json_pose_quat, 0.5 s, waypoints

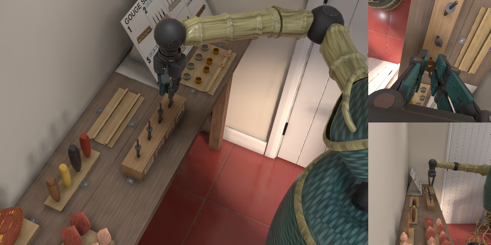R 720 -82 198, 0 0 -100, 93 38 0, 16. Base. Camera -61 630 1497, 41 -41 -81, -68 -74 3
{"arm": {"position": [0.720, -0.082, 0.198], "rotation": [0.001, -0.559, -0.829, 0.000], "gripper": 0.016}, "base": [0.000, 0.000, 0.000]}

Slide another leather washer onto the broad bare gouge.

{"arm": {"position": [0.720, -0.046, 0.177], "rotation": [0.001, -0.559, -0.829, -0.002], "gripper": 0.008}}
